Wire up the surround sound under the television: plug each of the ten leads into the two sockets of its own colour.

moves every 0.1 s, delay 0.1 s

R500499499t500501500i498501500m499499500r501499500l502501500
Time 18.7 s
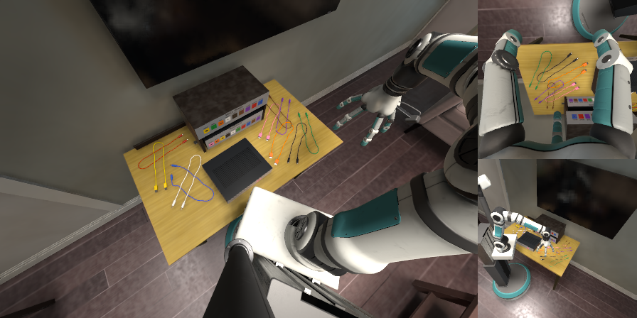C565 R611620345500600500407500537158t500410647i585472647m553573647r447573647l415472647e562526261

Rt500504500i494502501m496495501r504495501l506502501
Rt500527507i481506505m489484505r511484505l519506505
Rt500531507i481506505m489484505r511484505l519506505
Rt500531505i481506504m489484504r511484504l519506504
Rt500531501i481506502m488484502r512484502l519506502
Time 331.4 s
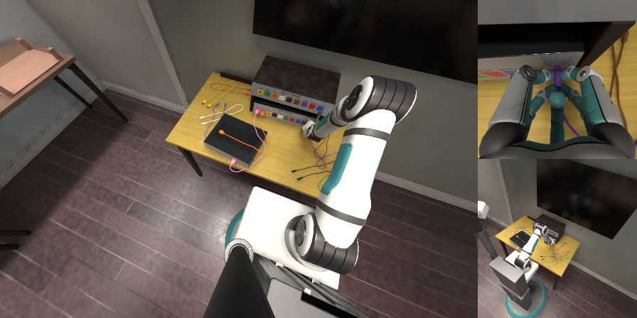C565 R609705400528571565531557424021t500478647i521493647m504511643r512483593l491501642e578568319

hold
hold
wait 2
R503496510
hold
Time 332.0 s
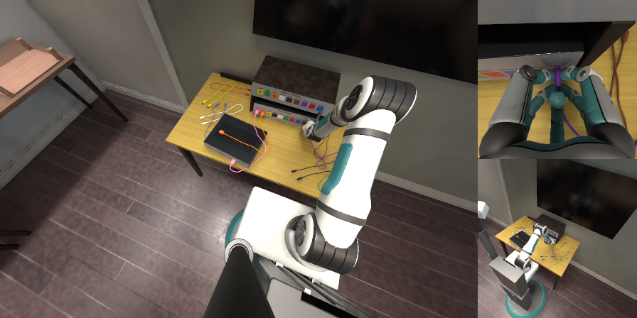C565 R609705401528571565531557424021t500478647i521493647m504512643r512483593l491501642e578568319

R504496513
R505496516
R505495516
hold
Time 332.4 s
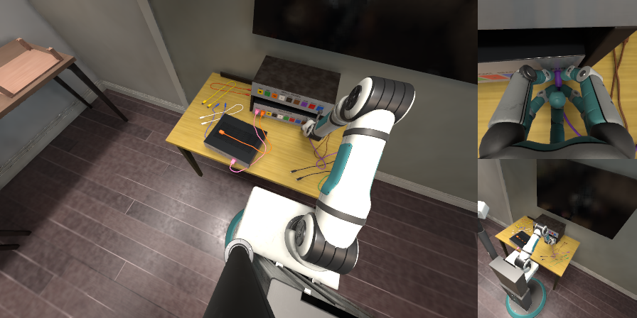C565 R610705402528571565531557424022t500478646i521493647m504513644r512483593l491503642e578569319

hold
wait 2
R501497504
R497498497
R495500492
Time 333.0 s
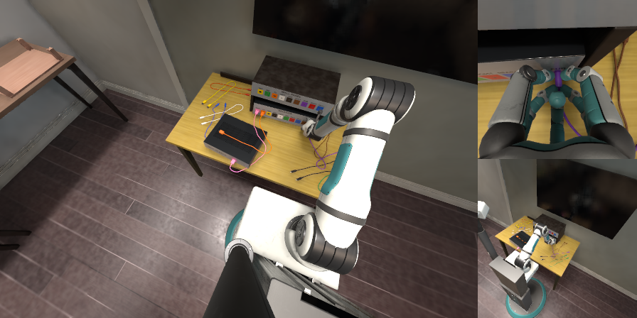C565 R609705401528570565531558425021t500478646i521493647m505512644r512483593l492501642e578569319

R494499489
R495498491m488486488l509505493
Rm486489489l505507495
Rl503506497
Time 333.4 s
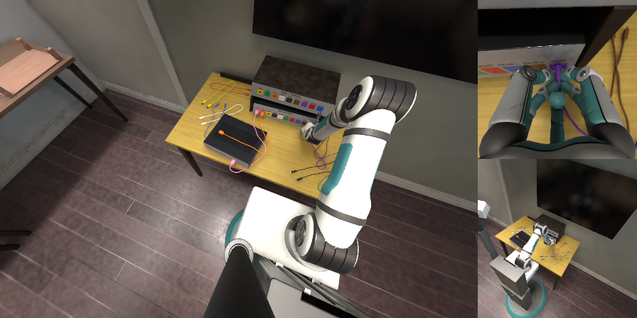C565 R608705397528569566532559425020t500478646i521493647m509506644r512483593l498497640e577568318

hold
Rm487491490l504504496
Rm501502498l491497504
Rm505506500l492498501
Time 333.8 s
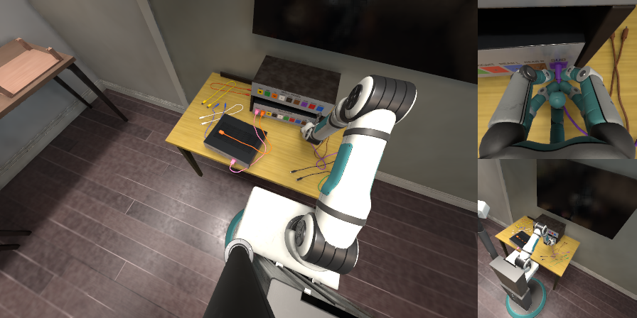C565 R608705398528569566532559425019t500478646i521493647m508506643r512483593l497497640e577568318

Rl492498501
Rm504507500l490497503
Rm500505502l493498504
Rm498502503l496499504
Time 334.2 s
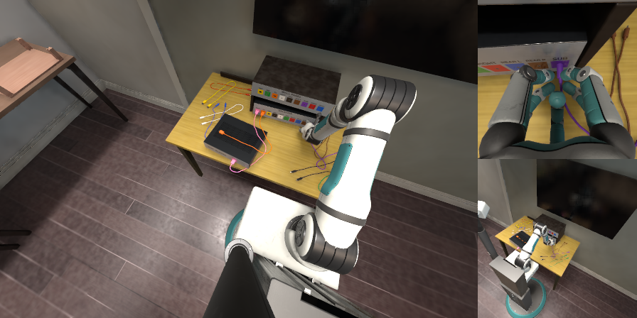C565 R607705397528569566532558425025t500478646i521493647m513513643r512483593l486494644e577568318

Rm496499502l499501503
Rm498499502
hold
hold
hold
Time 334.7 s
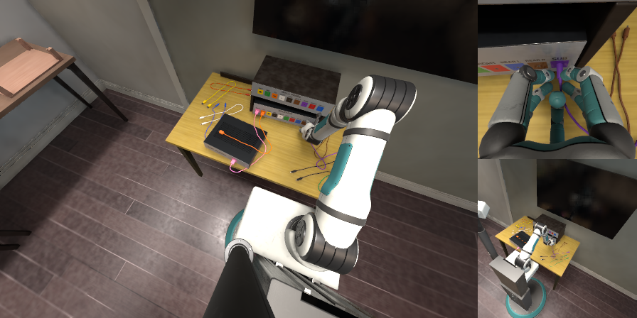C565 R607705397528569566532558425024t500478646i521493647m510513646r512483593l485495647e577568318

R499486492m499500500
R501474484500501500500
R514472479499506499500
R529479479498510499500
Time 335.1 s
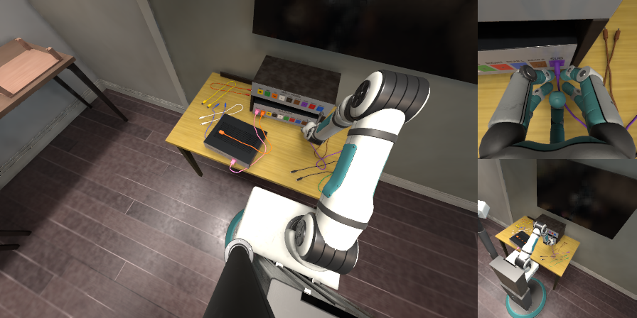C565 R610697392531570565529558424024t500478646i521493647m510513646r512483593l485495647e577560313

R541486484498511499500
R547492490499512499500
R549497498499512499500
R549500504499510500500
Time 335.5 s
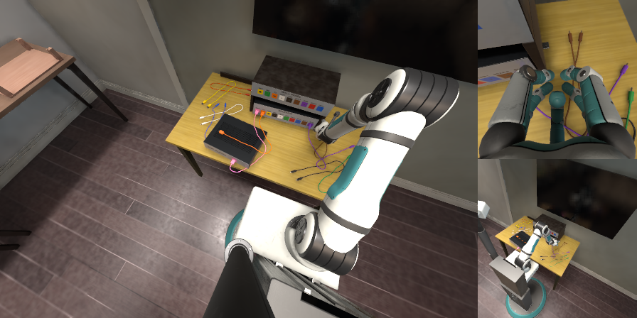C565 R629693388542571557516556419024t500478646i521493647m509513646r512483593l485495647e583559309

R548503510500509500500
R547506514501509500500
R543512515502508500500
R538518513503507500500
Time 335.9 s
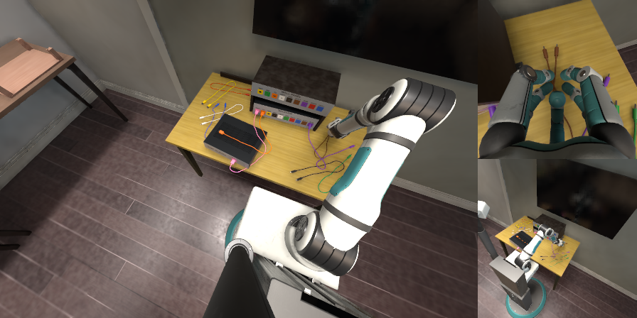C565 R649697393549570552505557418024t500478646i521493647m509513646r512483593l485495647e591568312

R524523508
R510523503501502500500
R502514500
hold
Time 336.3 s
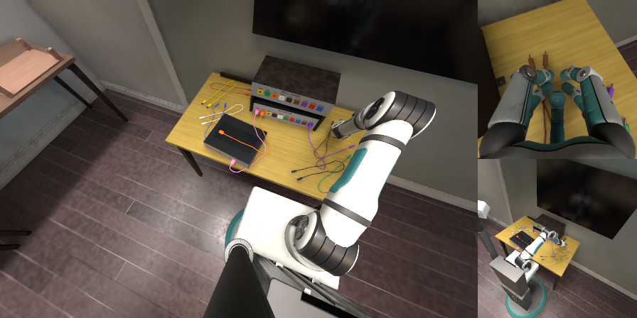C565 R656706396551570551501558419024t500478646i521493647m509513646r512483593l485495647e595578315

R500499499
hold
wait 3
R499505509
R498511518500499500500
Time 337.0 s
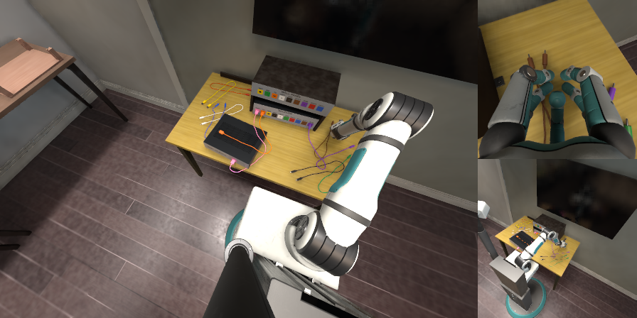C565 R656706396551570551502558419024t500478646i521493647m509513646r512483593l485495647e595579316

R498513521
R499511519500499500500
R499510511
R500508503
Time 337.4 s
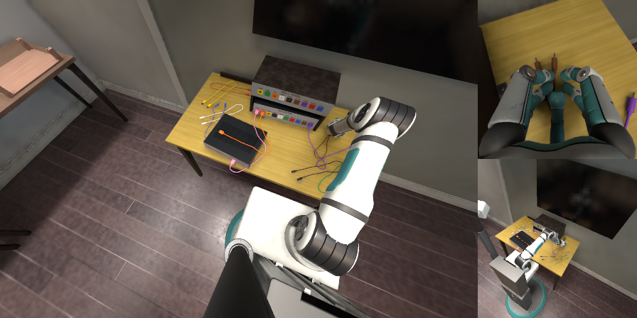C565 R656712405550570551503558418024t500478646i521493647m509513646r512483593l485495647e594587319

R500505500
R500503499
hold
hold
